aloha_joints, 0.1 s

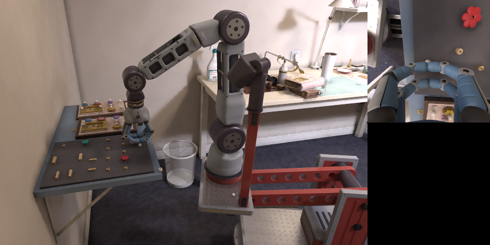R joints -20 -3 124 -3 58 -4, 661 115 847, 2 -4 -100, 90 44 0, 0, tips 19 -8 130, 18 5 130, -18 8 130, -18 -5 130. Torso joints 153. Base. Camera 388 1019 1382, 9 -89 -44, -99 -11 0
[-0.355, -0.048, 2.164, -0.055, 1.021, -0.070, 0.00, 0.019, -0.008, 0.130, 0.018, 0.005, 0.130, -0.018, 0.008, 0.130, -0.018, -0.005, 0.130, 0.153, 0.000, 0.000, 0.000]

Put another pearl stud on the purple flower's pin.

[-0.367, -0.042, 2.178, -0.046, 0.999, -0.053, 0.00, 0.019, -0.006, 0.129, 0.018, 0.003, 0.128, -0.018, 0.005, 0.128, -0.018, -0.003, 0.129, 0.153, 0.000, 0.000, 0.000]
